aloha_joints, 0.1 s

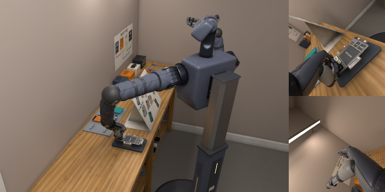R joints 35 34 18 130 48 -68 97, 527 -296 633, 63 77 11, 77 -64 5, 96, tips 15 -12 123, 21 106 124, 4 106 125, -13 107 122, -28 104 102. L joints 48 92 -106 104 -24 23 63, 277 405 45, 3 -2 -100, -48 88 -3, 0, tips 17 -42 106, 19 -51 107, 7 -44 65, -10 -41 58, -21 -40 53. Torso joints 827. Base. Camera -920 1058 1135, 71 -49 -50, -55 -83 4
[0.837, 1.601, -1.850, 1.820, -0.424, 0.393, 1.092, 0.00, 0.017, -0.042, 0.106, 0.019, -0.051, 0.107, 0.007, -0.044, 0.065, -0.010, -0.041, 0.058, -0.021, -0.040, 0.053, 0.605, 0.587, 0.316, 2.261, 0.834, -1.195, 1.700, 1.00, 0.015, -0.012, 0.123, 0.021, 0.106, 0.124, 0.004, 0.106, 0.125, -0.013, 0.107, 0.122, -0.028, 0.104, 0.102, 0.827, 0.000, 0.000, 0.000]

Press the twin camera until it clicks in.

[0.834, 1.601, -1.855, 1.819, -0.412, 0.386, 1.076, 0.00, 0.023, -0.069, 0.082, 0.026, -0.026, 0.084, 0.007, -0.045, 0.064, -0.010, -0.042, 0.057, -0.021, -0.041, 0.052, 0.607, 0.587, 0.314, 2.262, 0.831, -1.196, 1.702, 1.00, 0.015, -0.012, 0.123, 0.021, 0.106, 0.124, 0.004, 0.106, 0.125, -0.013, 0.107, 0.122, -0.028, 0.104, 0.102, 0.827, 0.000, 0.000, 0.000]
